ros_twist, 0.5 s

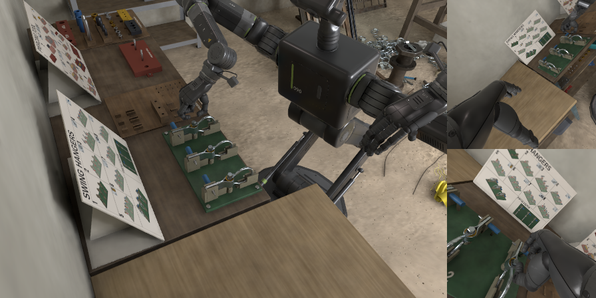R 455 -187 91, 4 -2 -100, 98 -21 4, 12, tips 17 28 106, 18 66 107, 6 44 74, -10 40 66, -21 39 60. L 326 366 312, 0 0 -100, -87 49 0, 96, tips 15 12 123, 21 -106 124, 4 -106 125, -13 -107 122, -28 -104 102. Base. Camera 999 546 861, -48 -52 -71, -75 67 2

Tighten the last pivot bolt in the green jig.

right_twist: {linear: {x: 0.002, y: 0.000, z: -0.003}, angular: {x: 0.01, y: -0.02, z: 0.71}}
right_gripper: {position: 0.012}
right_thumb: {thumb_x: 0.000, thumb_y: 0.000, thumb_z: 0.000}
right_index: {index_x: 0.000, index_y: 0.000, index_z: 0.000}
right_middle: {middle_x: 0.000, middle_y: 0.000, middle_z: 0.000}
right_ring: {ring_x: 0.000, ring_y: 0.000, ring_z: 0.000}
right_little: {little_x: 0.000, little_y: 0.000, little_z: 0.000}
left_twist: {linear: {x: 0.000, y: 0.000, z: 0.000}, angular: {x: 0.00, y: 0.00, z: 0.00}}
left_gripper: {position: 0.096}
left_thumb: {thumb_x: 0.000, thumb_y: 0.000, thumb_z: 0.000}
left_index: {index_x: 0.000, index_y: 0.000, index_z: 0.000}
left_middle: {middle_x: 0.000, middle_y: 0.000, middle_z: 0.000}
left_ring: {ring_x: 0.000, ring_y: 0.000, ring_z: 0.000}
left_little: {little_x: 0.000, little_y: 0.000, little_z: 0.000}
cmd_vel: {linear: {x: 0.000, y: 0.000}, angular: {z: 0.000}}
